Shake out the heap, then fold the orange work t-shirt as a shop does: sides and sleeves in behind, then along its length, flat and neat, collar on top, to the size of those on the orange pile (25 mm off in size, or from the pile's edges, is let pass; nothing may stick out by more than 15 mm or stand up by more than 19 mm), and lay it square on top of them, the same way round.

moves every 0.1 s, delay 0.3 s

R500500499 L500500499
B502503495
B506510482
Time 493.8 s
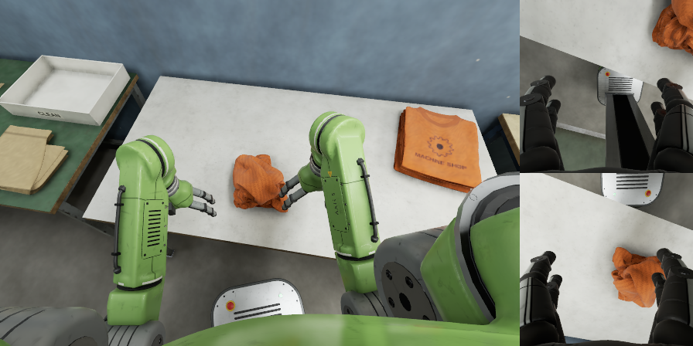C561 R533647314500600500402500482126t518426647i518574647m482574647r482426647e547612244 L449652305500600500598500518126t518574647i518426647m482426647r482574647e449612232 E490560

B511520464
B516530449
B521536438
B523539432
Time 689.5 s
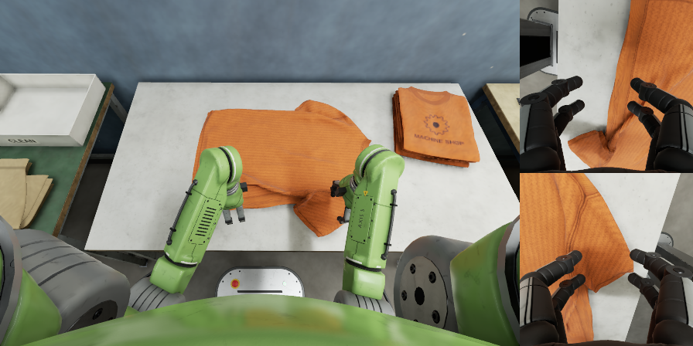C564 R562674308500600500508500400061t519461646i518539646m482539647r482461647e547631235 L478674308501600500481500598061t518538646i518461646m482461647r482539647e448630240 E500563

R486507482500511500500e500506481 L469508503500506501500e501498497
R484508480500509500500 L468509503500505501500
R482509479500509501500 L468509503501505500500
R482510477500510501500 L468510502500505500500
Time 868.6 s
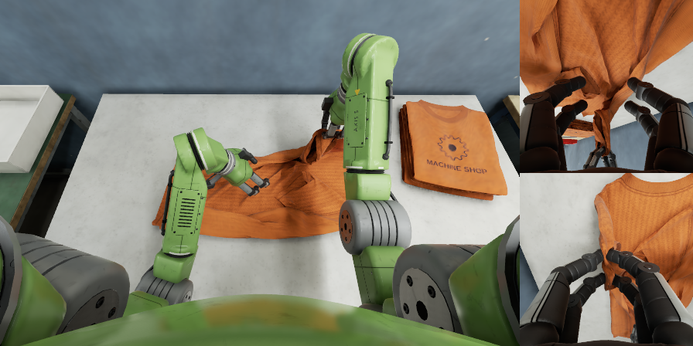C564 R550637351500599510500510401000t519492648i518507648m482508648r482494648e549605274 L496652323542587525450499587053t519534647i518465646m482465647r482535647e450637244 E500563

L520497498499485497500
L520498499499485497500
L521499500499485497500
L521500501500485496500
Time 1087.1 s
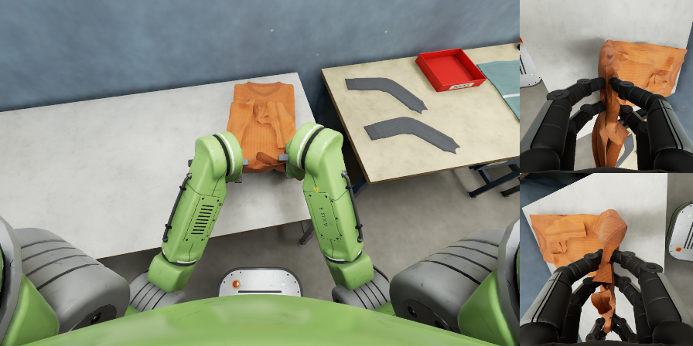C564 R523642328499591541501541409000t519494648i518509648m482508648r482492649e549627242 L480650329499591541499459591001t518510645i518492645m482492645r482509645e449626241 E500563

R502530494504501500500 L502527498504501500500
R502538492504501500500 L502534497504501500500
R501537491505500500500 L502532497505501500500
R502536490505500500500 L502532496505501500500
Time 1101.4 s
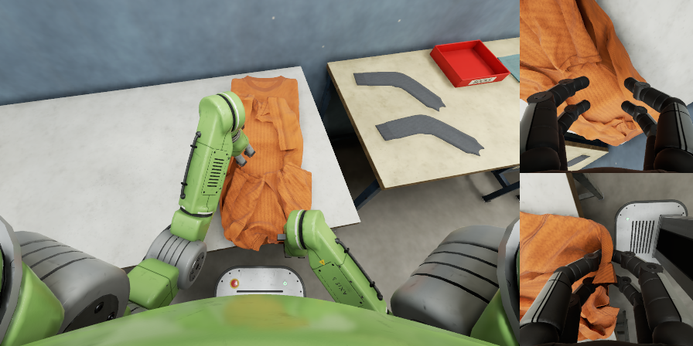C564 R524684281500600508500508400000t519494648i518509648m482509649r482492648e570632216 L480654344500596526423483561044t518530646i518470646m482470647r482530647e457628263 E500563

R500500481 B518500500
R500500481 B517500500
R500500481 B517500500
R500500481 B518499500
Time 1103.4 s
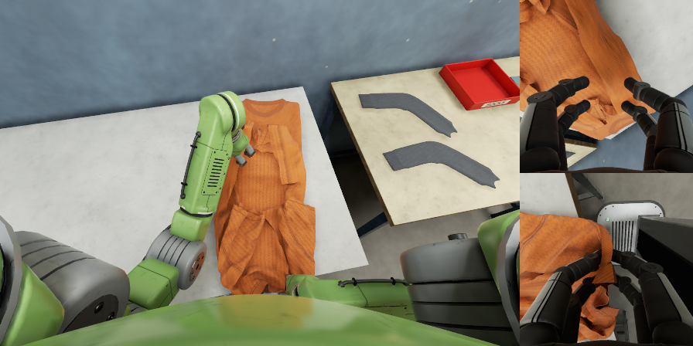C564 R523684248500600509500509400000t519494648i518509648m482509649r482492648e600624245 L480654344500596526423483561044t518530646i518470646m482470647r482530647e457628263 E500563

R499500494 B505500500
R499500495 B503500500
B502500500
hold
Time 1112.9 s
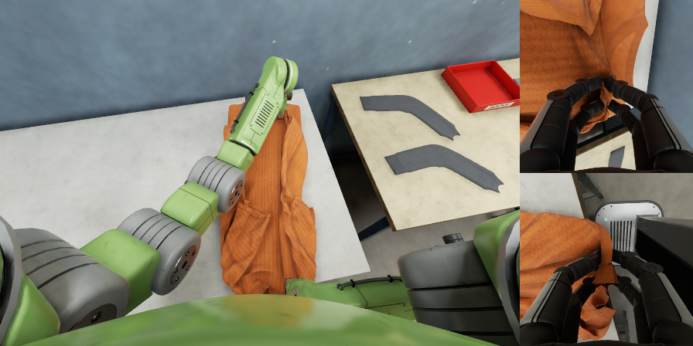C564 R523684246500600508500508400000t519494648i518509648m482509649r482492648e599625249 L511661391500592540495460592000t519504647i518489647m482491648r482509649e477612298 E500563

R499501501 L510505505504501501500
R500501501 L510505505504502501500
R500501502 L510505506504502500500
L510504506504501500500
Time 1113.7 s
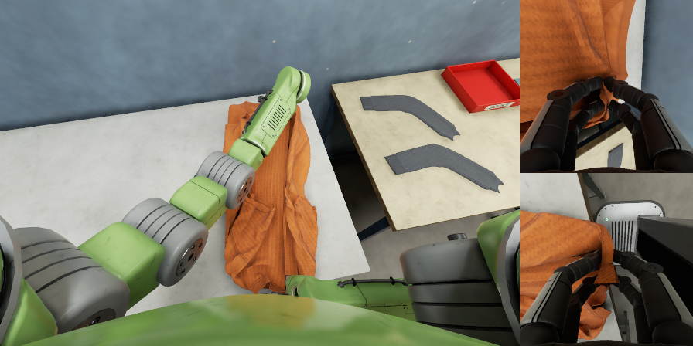C564 R523685248500600508500508400000t519494648i518509648m482509649r482492648e600624245 L520666397500587549500451587000t519504647i518489647m482491648r482509649e481611299 E500563

hold
R499499499 L499499500
hold
hold
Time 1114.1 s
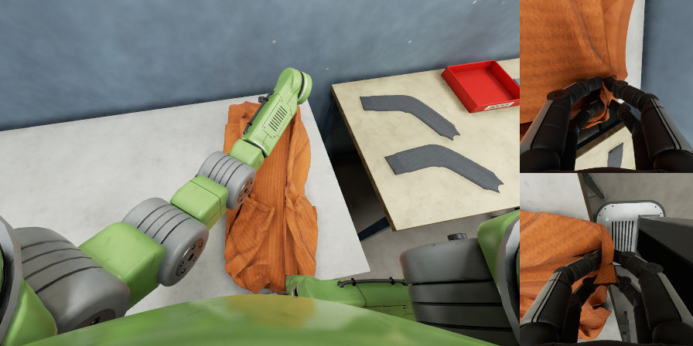C564 R523685248500600508500508400000t519494648i518509648m482509649r482492648e600624245 L521666397500587550500450587000t519504647i518489647m482491648r482509649e482611299 E500563

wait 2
R499501499 L500503500
R499502499 L501506501
R499502500 L502508501
R500502500 L503508502
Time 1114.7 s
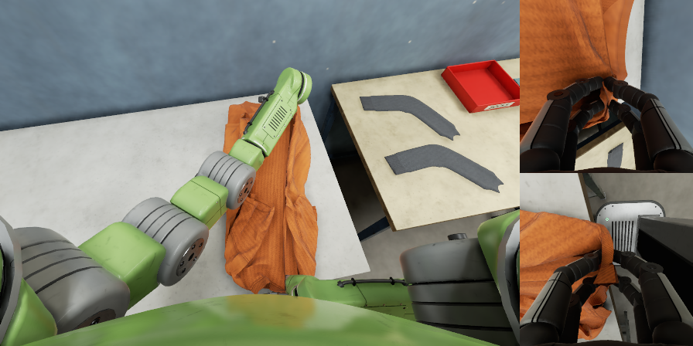C564 R523685248500600508500508400000t519494648i518509648m482509649r482492648e599624245 L521666398500587550500450587000t519504647i518489647m482491648r482509649e482611299 E500563

R500502500 L502507501
R499502500 L501506501500500500500i500525487m500528485
L501504501t500491494i500516491m500518490r500481489
L500503500t500509498i500499497m500499497r500501496
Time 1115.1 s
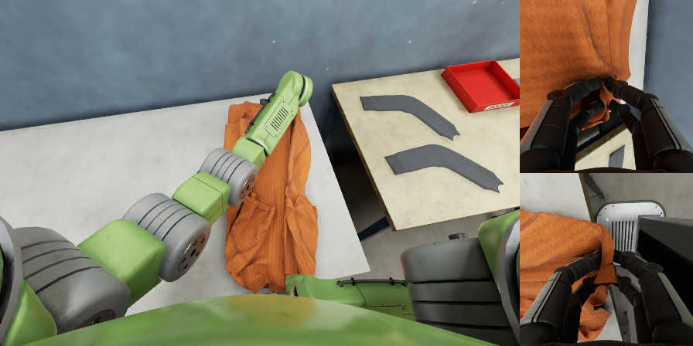C564 R523686249500600508500508400000t519494648i518509648m482509649r482492648e599625244 L522670398500587550501450587000t519504647i518489647m482491648r482509649e483609300 E500563

Lt500520500i500487500m500485499r500516498
Lt500522501i500483501m500483500r500518499
L499499499t500514500i500486501m500483500r500516500
Lt500504500i500494500m500491500r500507500
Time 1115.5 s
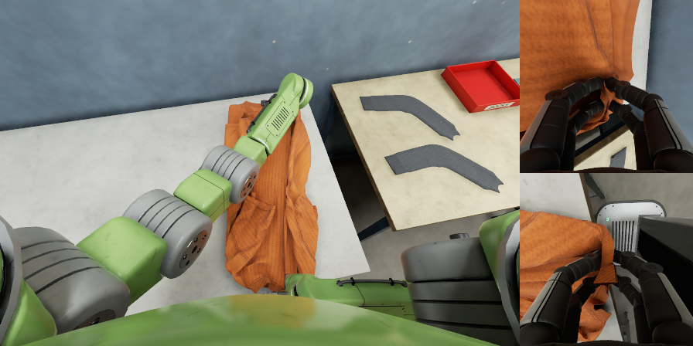C564 R523686249500600508500508400000t519494648i518509648m482509649r482493648e599625243 L523672399500587550501450587003t519509646i518489645m482489646r482510647e484608301 E500563

Lm500493500r500502500
Lm500494501
Li500498501r500499500
hold
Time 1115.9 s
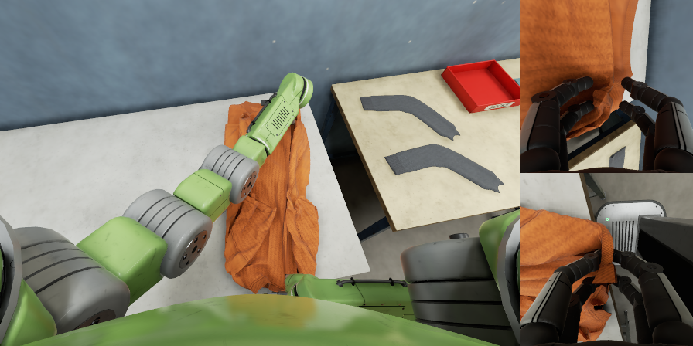C564 R523686249500600508500508400000t519494648i518509648m482509649r482493648e599625243 L523671399500587550501450587035t519526647i518475646m482475645r482527646e484608301 E500563

L499499499m500494502
L499497499
L499494500i500498500
L499491500i500499500
L498487500i500501500
L496484498m500502500
L493481496499496498500m500504500
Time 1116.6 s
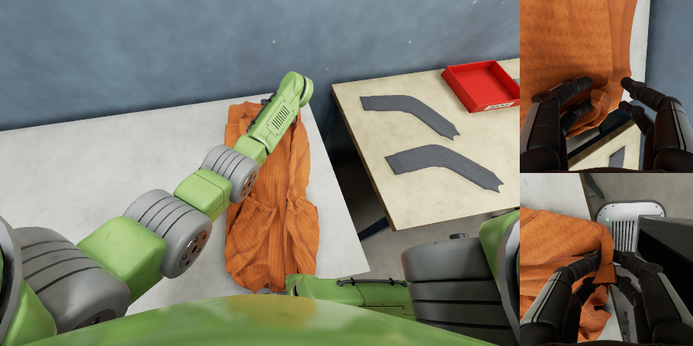C564 R523686249500600508500508400000t519494648i518509648m482509649r482493648e599625243 L523670399500587550500450587037t519526647i518473647m482472647r482526646e484608301 E500563

L491480492497493496500m500504499
L489479490497492495500
L488479489497492496500
L487478489497491496500
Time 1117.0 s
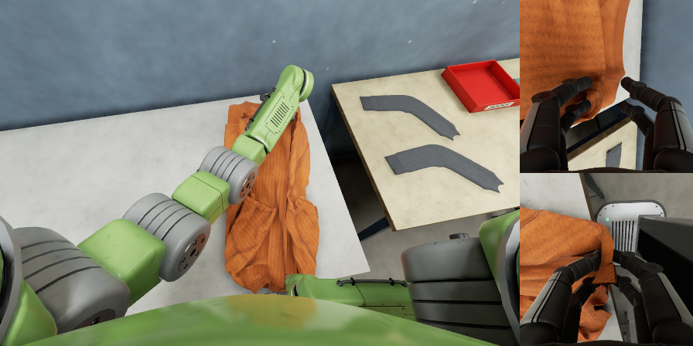C564 R523686249500600508500508400000t519494648i518509648m482509649r482493648e599625243 L521665399500587549498451587036t519526647i518474647m482471647r482526646e483609301 E500563

L487478489497491496500
L486480488497491496500
L486481487496491496500
L485483485496490496500
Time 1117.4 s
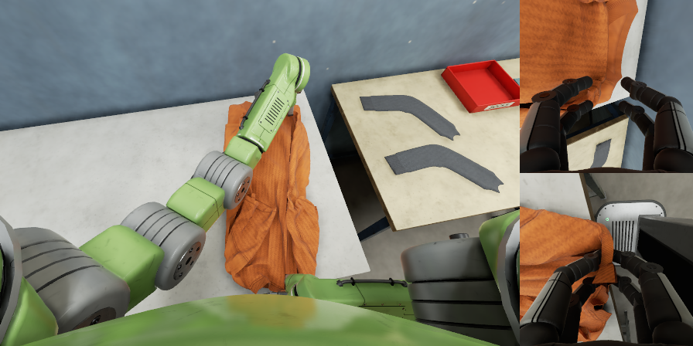C564 R523686249500600508500508400000t519494648i518509648m482509649r482493648e599625243 L517656395500589546485455588036t519526647i518474647m482474646r482526646e480610299 E500563

L484485484496490495500
L483488483496489495500
L483489482495489496500
L483490482495489496500
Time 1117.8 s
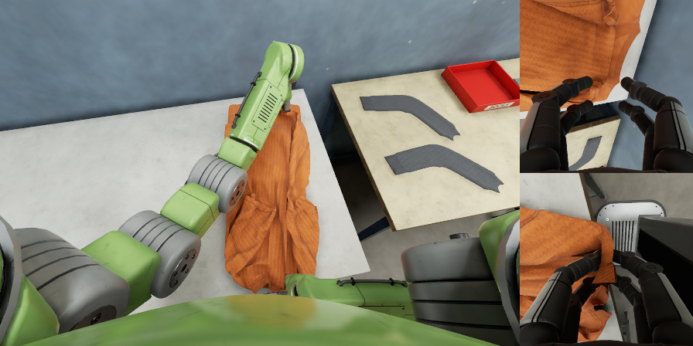C564 R523686249500600508500508400000t519494648i518509648m482509649r482493648e599625243 L512648389500591542470460587036t519526647i518474647m482474646r482526646e477611297 E500563

L484490483496489496500
L489493489
hold
L499500499499499500500
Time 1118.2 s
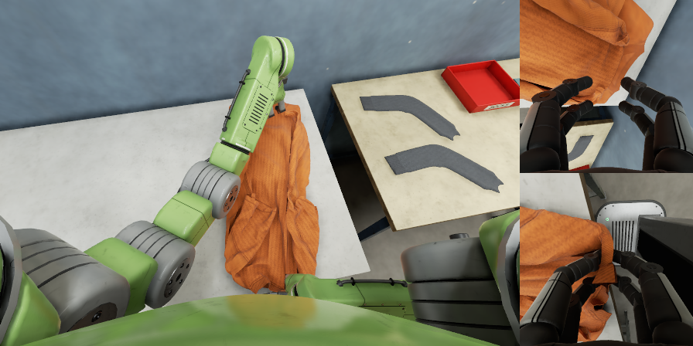C564 R523686249500600508500508400000t519494648i518509648m482509649r482493648e600625243 L505644382500593536455468583036t519526647i518474647m482474646r482526646e474612294 E500563

hold
hold
hold
hold
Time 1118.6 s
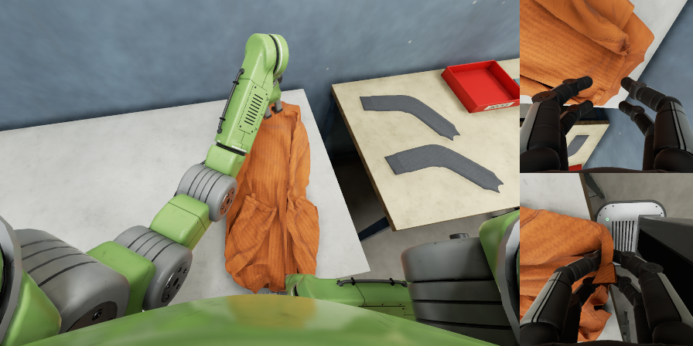C564 R523686249500600508500508400000t519494648i518509648m482509649r482493648e600625243 L503642380500594535449470581036t519526647i518474647m482474646r482526646e473613293 E500563

R499500498
hold
hold
R499500499
hold
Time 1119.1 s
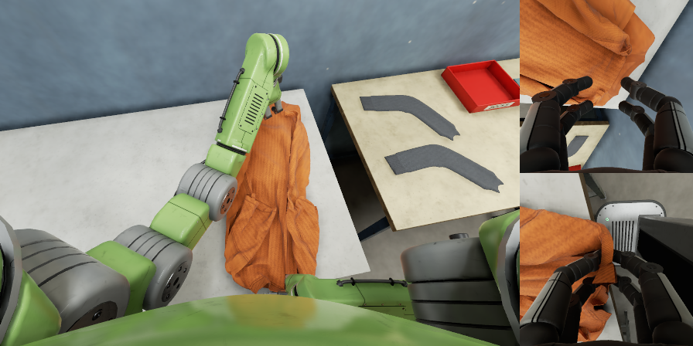C564 R523686249500600508500508400000t519494648i518509648m482509649r482493648e600625243 L503642380500594534448471581036t519526647i518474647m482474646r482526646e473612293 E500563

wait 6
L495502501499494499500t500502500i500498500m500498500r500502500
L491504503497487497500
L489506505496484496500
L489506505496484496500
L489506505497484497500
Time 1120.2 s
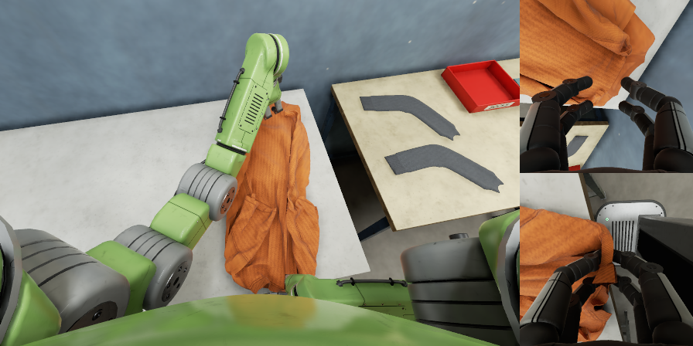C564 R523686249500600508500508400000t519494648i518509648m482509649r482493648e599625243 L502643380499594534446471579036t519526647i518474647m482473646r482526646e473612294 E500563

L490505504497484497500
R499500498 L490505504497484496500
L489506504496484496500
L489506504496484496500
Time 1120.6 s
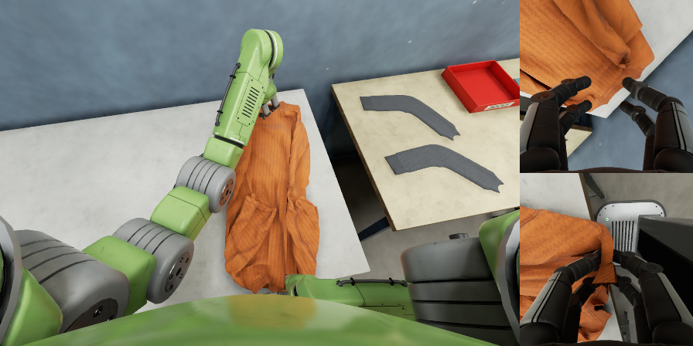C564 R523686249500600508500508400000t519494648i518509648m482509649r482493648e599625243 L498645382497596528428479566039t519528647i518472647m482472646r482528646e472611297 E500563

L490506504497484496500
L490505505497484496500
L490505505497484497500
L489506504496484497500
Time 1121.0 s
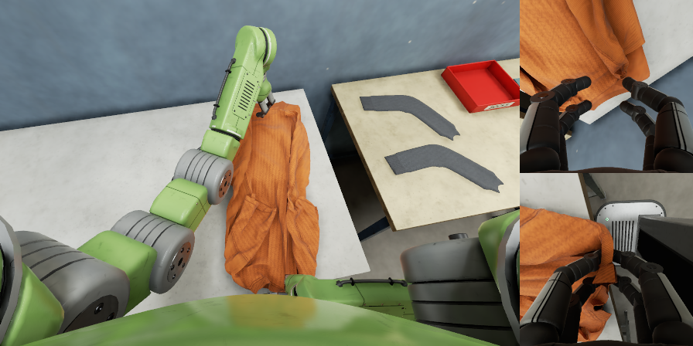C564 R523686249500600508500508400000t519494648i518509648m482509649r482493648e599625244 L494648384497598522413486548040t519528647i518472647m482472646r482528646e471609301 E500563

L489506504496483496500
L489505504497484496500
L489506504497484496500
L489506504497484496500
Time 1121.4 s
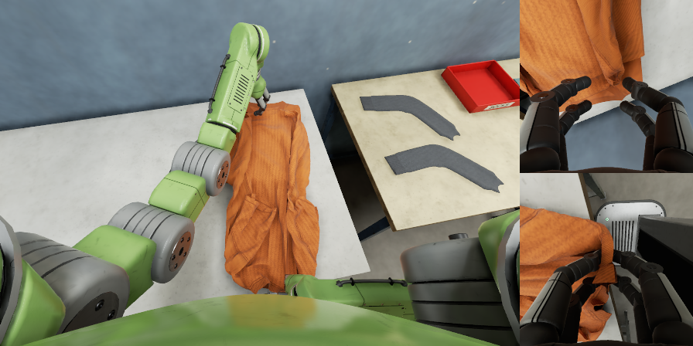C564 R523686249500600508500508400000t519494648i518509648m482509649r482493648e599625244 L490651386497599516404492527040t519528647i518472647m482472646r482528646e469607305 E500563

L491504504497485497500
L494503502498491498500
hold
L499499499
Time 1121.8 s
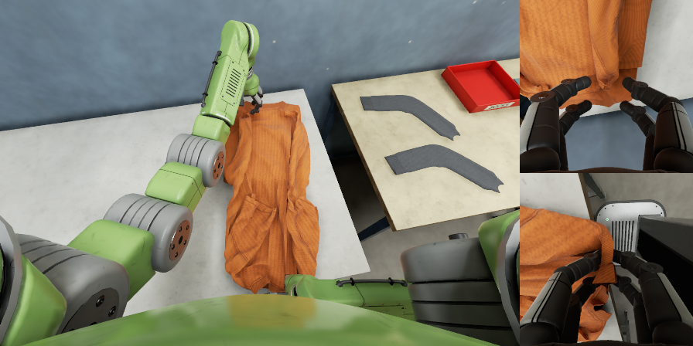C564 R523686249500600508500508400000t519494648i518509648m482509649r482493648e599625244 L486654388499599511400499504040t519528647i518472647m482472646r482528646e467605308 E500563

L499499499500500500500
L499499499
hold
L499500498t500502500i500497500m500498500r500502500
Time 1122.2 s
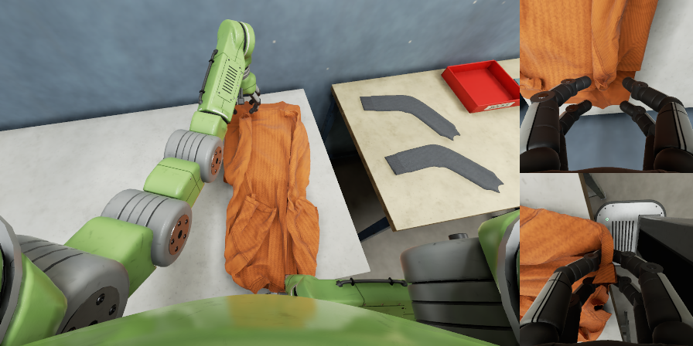C564 R523686249500600508500508400000t519494648i518509648m482509649r482493648e599625244 L485655389500600509400501495040t519528647i518472647m482472646r482528646e466604309 E500563

L499504497499498500500t500503500m500497500r500503500
L499508495498496500500
L499511494498495500500
L498512494498495500500
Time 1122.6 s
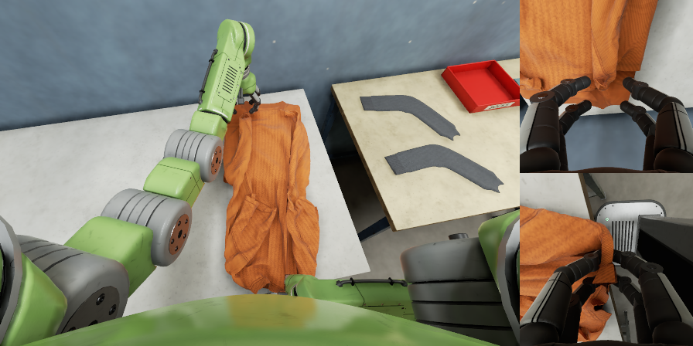C564 R523686249500600508500508400000t519494648i518509648m482509649r482493648e599625244 L485655389500600508400501495042t519529647i518471647m482471646r482529646e466604310 E500563

L498511494498495499500
L498511495498496499500
L499511496
L499510498500499500500
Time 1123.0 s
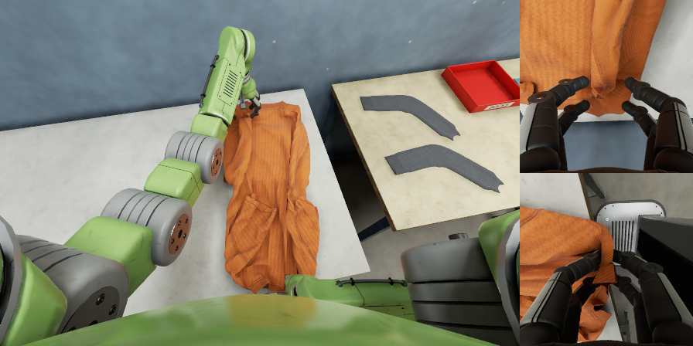C564 R523686249500600508500508400000t519494648i518509648m482509649r482493648e599625244 L484660387500600505401500488045t519531647i518470647m482469646r482531647e466605309 E500563

L499510499
L499510499
L499510499
L499509499
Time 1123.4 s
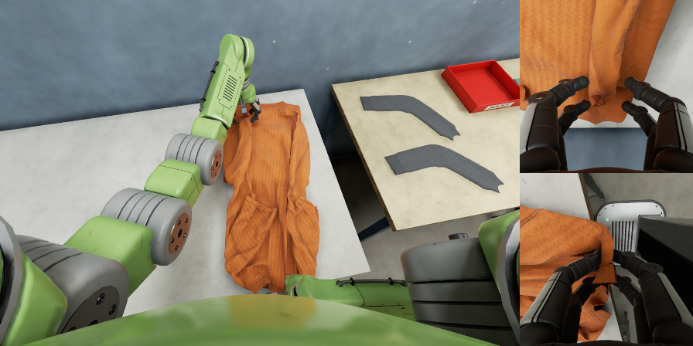C564 R523686249500600508500508400000t519494648i518509648m482509649r482493648e599625244 L484665386500600504401501485045t519531647i518469647m482469646r482531647e466607309 E500563

L499506499
hold
hold
Lt500496500i500504500m500502500r500497500
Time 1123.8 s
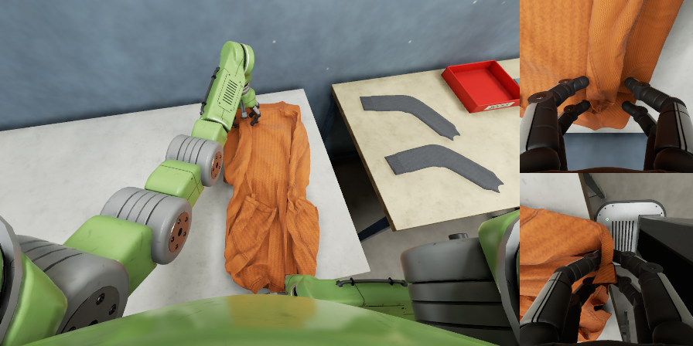C564 R523686249500600508500508400000t519494648i518509648m482509649r482493648e599625244 L484669386500600503401501485045t519531647i518469647m482469646r482531647e466608309 E500563

Lt500494499i500506499m500505500r500495500
hold
Lt500495500i500506500m500505500r500495500
Lt500496500m500504500r500495500
Lt500496500i500504500m500504500r500495500
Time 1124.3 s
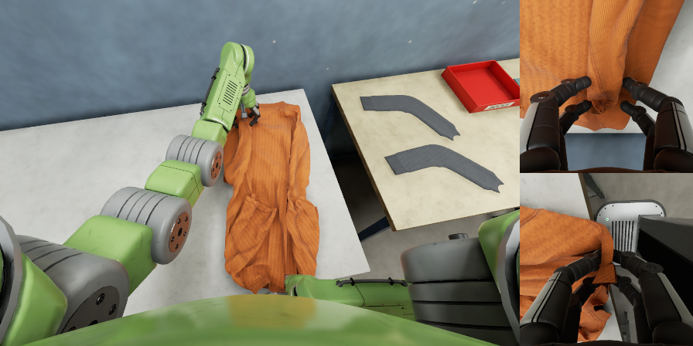C564 R523686249500600508500508400000t519494648i518509648m482509649r482493648e599625244 L484669386500600504401501485037t519526646i518474647m482472646r482527646e466608309 E500563

Lt500495500i500505500m500504500r500495500
Li500505500m500504500r500495500
Lt500496500i500505500m500504500r500495500
Lt500496500i500505500m500504500r500495500
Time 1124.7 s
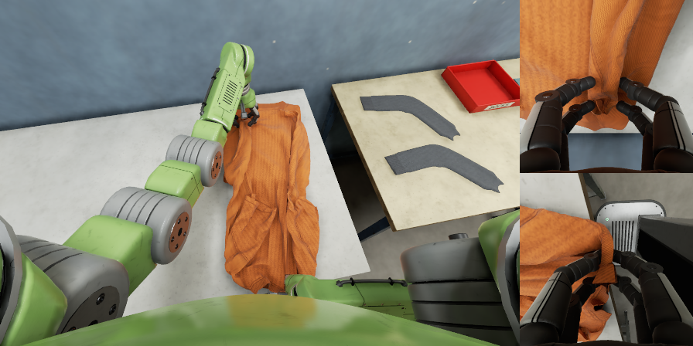C564 R523686249500600508500508400000t519494648i518509648m482509649r482493648e599625244 L484669386500600504401501485027t519521646i518479647m482477646r482522646e466608309 E500563

Lt500496500i500505500m500504500r500495500
Lt500496500i500505500m500504500r500495500
Lt500496500i500505500m500504500r500495500
Lt500496500i500505500m500504500r500495500
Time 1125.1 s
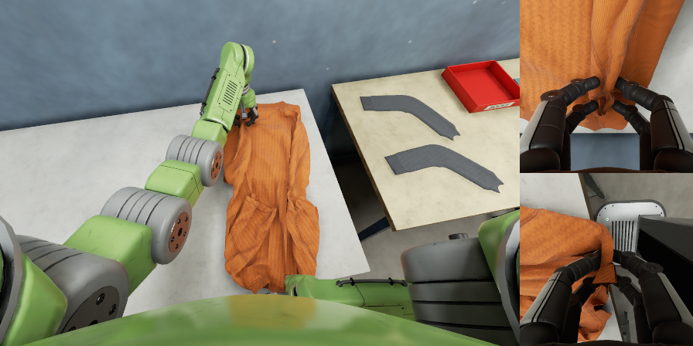C564 R523686249500600508500508400000t519494648i518509648m482509649r482493648e599625244 L484669386500600504401501485015t519515646i518485647m482482646r482516647e466608309 E500563

Lt500496500i500505500m500505500r500495500
Lt500496500i500506500m500505500r500495500
Lt500496500i500506500m500505500r500495500
Lt500495500i500507499m500505500r500494500
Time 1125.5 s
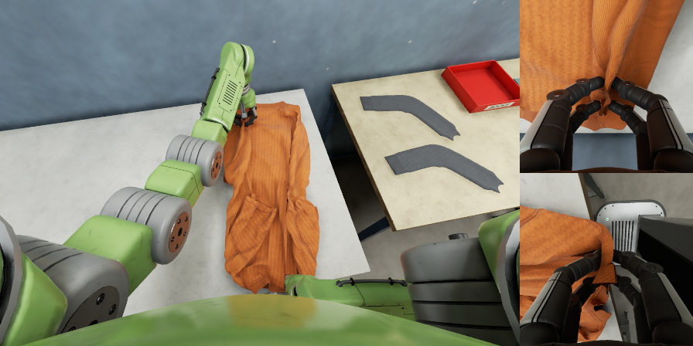C564 R523686249500600508500508400000t519494648i518509648m482509649r482493648e599625244 L484669386500600504401501485004t519510646i518490647m482486646r482510647e466608309 E500563

Lt500494500i500508499m500506500r500493500
Lt500498499i500504498m500507499r500493499
Lm500508499r500493498
Lt500491496i500512495m500509496r500489495
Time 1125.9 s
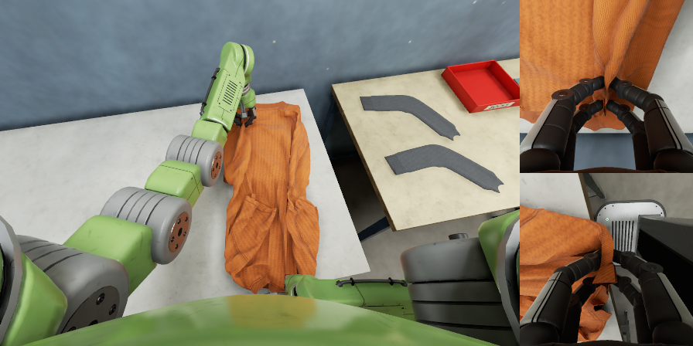C564 R523686249500600508500508400000t519494648i518509648m482509649r482493648e599625244 L484669386500600504401501485001t519509648i518492649m482489648r482507648e466608309 E500563

Lt500485494i500520491m500518491r500480490
Lt500480491i500528485m500526486r500472484
Lt500479490i500530484m500527485r500471483
hold
hold
Li500530483
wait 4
L500500499
hold
hold
hold
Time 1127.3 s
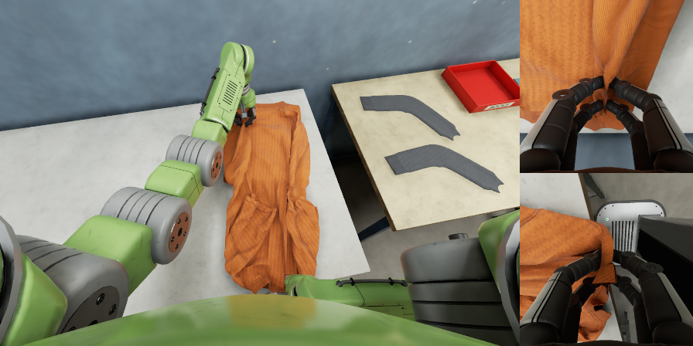C564 R523686249500600508500508400000t519494648i518509648m482509649r482493648e599625244 L484669386500600504401501485000t519508648i518492649m482490648r482506649e466608309 E500563

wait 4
L499498498
L497490498
L496480499
L495475499
L495475499
L495475499
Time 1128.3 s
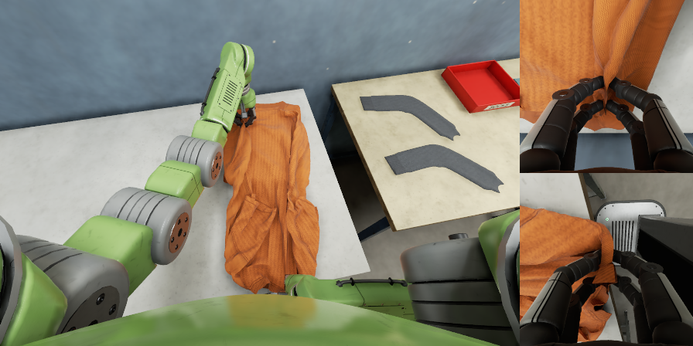C564 R523686249500600508500508400000t519494648i518509648m482509649r482493648e599625244 L484668386500600504401501485000t519508648i518492649m482490648r482506649e465608308 E500563

L495476499
L497485499
L498494499
hold
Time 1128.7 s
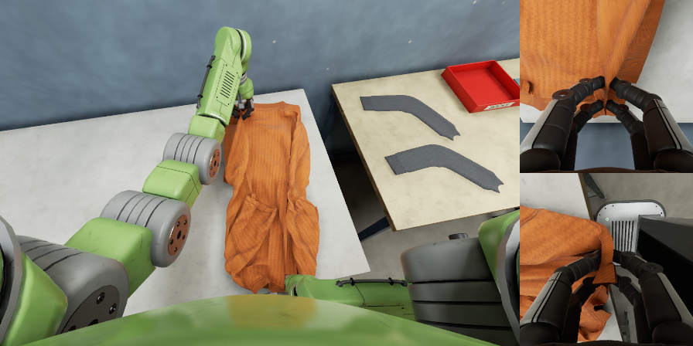C564 R523686249500600508500508400000t519494648i518509648m482509649r482493648e599625244 L482658386500600504401501485000t519508648i518492649m482490648r482506649e465606309 E500563

hold
hold
hold
hold
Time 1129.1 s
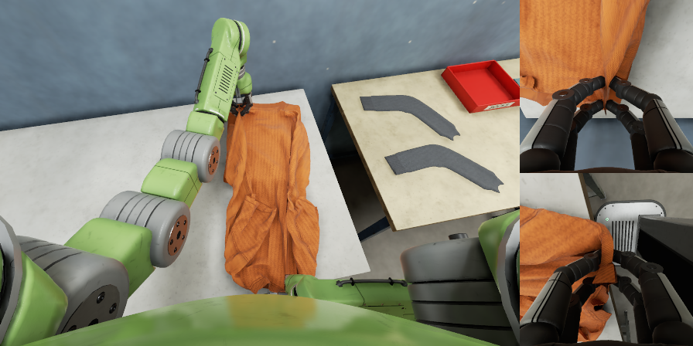C564 R523686249500600508500508400000t519494648i518509648m482509649r482493648e599625244 L482654386500600504401501485000t519508648i518492649m482490648r482506649e465604309 E500563

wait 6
Rt500520489i500473485m500472484r500528484
Rt500508494i500486492m500485491r500514491
Rt500487498i500508498m500508497r500491498
Rt500475498i500523499m500523498r500476498
Rt500473500i500527501m500526500r500473500
Rt500484500i500518500m500518500r500481500
Rt500495500i500507500m500507500r500492500
Ri500501500r500499500
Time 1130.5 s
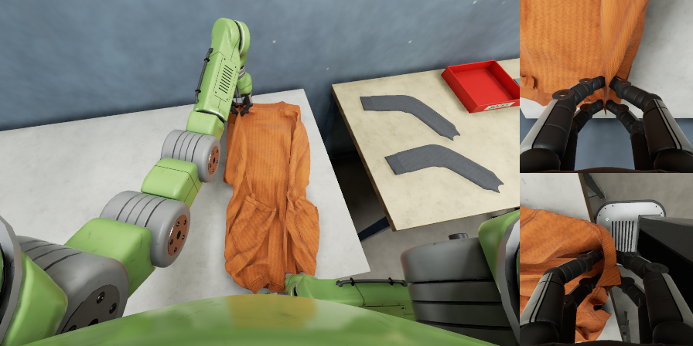C564 R523686249500600508500508400018t519482646i518516646m482516646r482485646e599625244 L482654386500600504401501485000t519508648i518492649m482490648r482506649e465604309 E500563

Rt500501500
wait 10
R499497499 L497498498
R500494499 L495495497
R500489499 L490492497502500499500
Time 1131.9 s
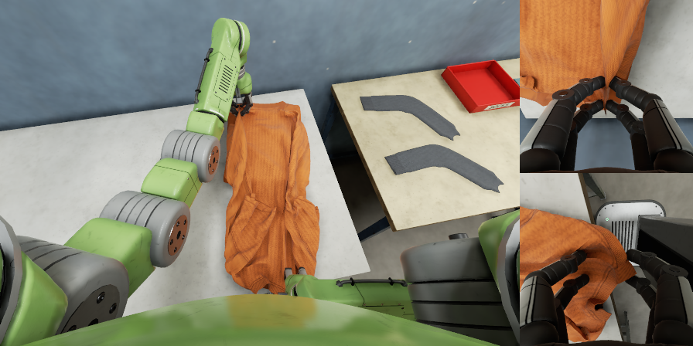C564 R523686249500600508500508400050t519467647i518533647m482533647r482467646e599625244 L482654386500600504401501485000t519508648i518492649m482490648r482506649e465604309 E500563

R500485499 L486489496503500497500
R499481499 L483486494504500497500
R500479499 L481484494504500497500
R501479502 L479485494504500497500
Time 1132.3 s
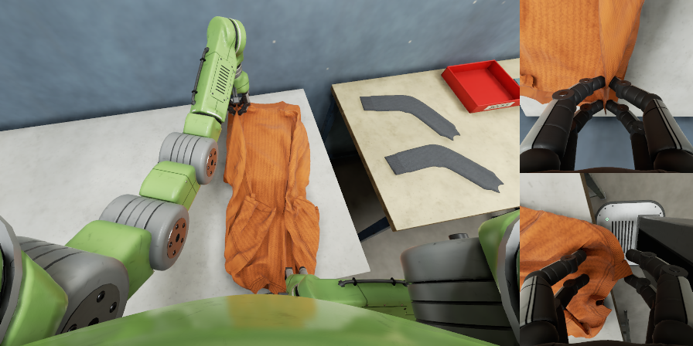C564 R523683249500600508500508400050t519467647i518533647m482533647r482467646e599624243 L479652385501600505401502485000t519508648i518492649m482490648r482506649e463605308 E500563

R502480506501501500500 L477486494503500497500
R505482512502504500500 L474487493502500496500
R507484517503507501500 L470488493501500496500
R509486522504509501500 L467489492500500496500
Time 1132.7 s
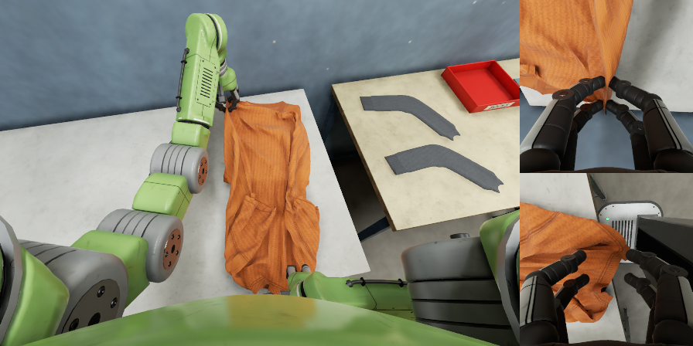C564 R524675250500600508500508400050t519467647i518533647m482533647r482467646e600623242 L471646384506599511401507485000t519508648i518492649m482490648r482506649e459608305 E500563

R510486525504509501500 L466490492500500496500
R510486527504509501500 L465490492500501496500
R510487527504509501500 L465490492500501496500
R510487527504509501500 L465490492500500496500
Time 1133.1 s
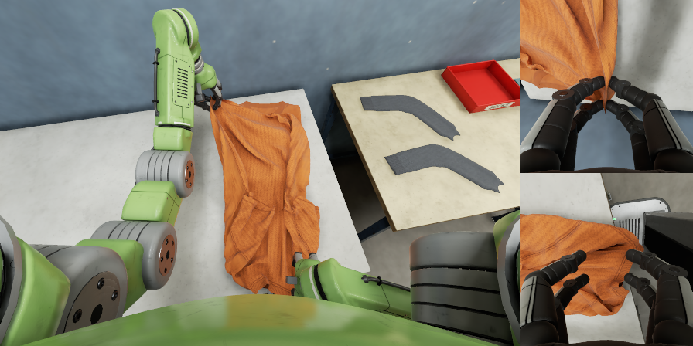C564 R527668258500599512489512401050t519467647i518533647m482533647r482467646e600621230 L459641381512599513402513485000t519508648i518492649m482490648r482506649e452609302 E500563

R510487528504510501500 L466490493500500496500
R510486528505510501500 L466491493500500496500
R510485529504510501500 L467492492500500496500
R509484530503511502500 L468494492500500496500
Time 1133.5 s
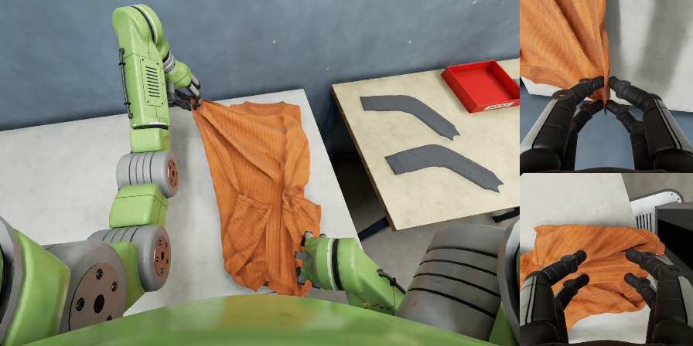C564 R532662270499599516477516404050t519467647i518533647m482533647r482467646e589620210 L445637378518598513403520486000t519508648i518492649m482490648r482506649e444608301 E500563

R509483532503513502500 L470495493500500497500
R508483533502514503500 L471496494499501498500
R508482533502514503500 L471496494499501498500
R508482534502514503500 L471496493500500497500
